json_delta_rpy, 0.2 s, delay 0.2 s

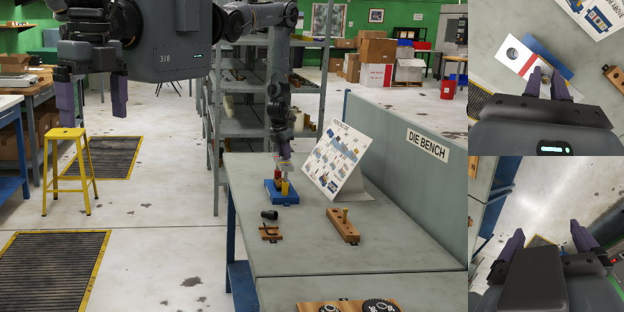R 353 -498 561, 0 0 -100, 0 -100 0, 94. L 64 635 174, 8 25 -96, 96 -29 0, 24. Base. Camera 1008 -969 730, -58 76 -29, 79 61 3

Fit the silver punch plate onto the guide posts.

{"left": {"position": {"x": -0.5, "y": 0.4, "z": -6.6}, "rotation": {"roll": -0.3, "pitch": 0.1, "yaw": 0.0}, "grip": 0.01}}
